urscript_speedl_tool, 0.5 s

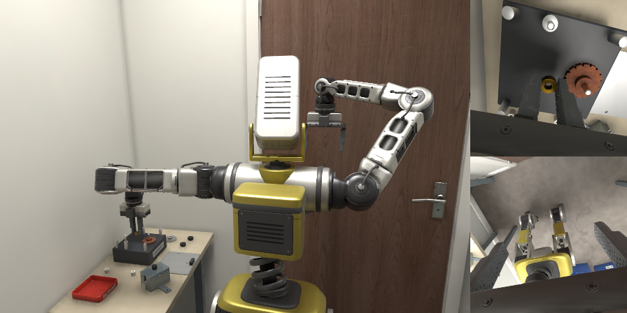R 302 242 1152, 0 100 0, 96 0 -29, 110. L -416 602 1272, 0 100 0, 97 0 -24, 19. Base. Camera 707, -1 23 97, 100 2 0

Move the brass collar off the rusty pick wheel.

speedl(in_tool([0.000, 0.000, 0.000, 0.00, 0.00, 0.00]), a=5) # right
rq_move(0) # right
speedl(in_tool([0.001, -0.037, 0.051, 0.00, 0.00, 0.00]), a=5) # left
rq_move(255) # left
set_base([0.000, 0.000, 0.000])
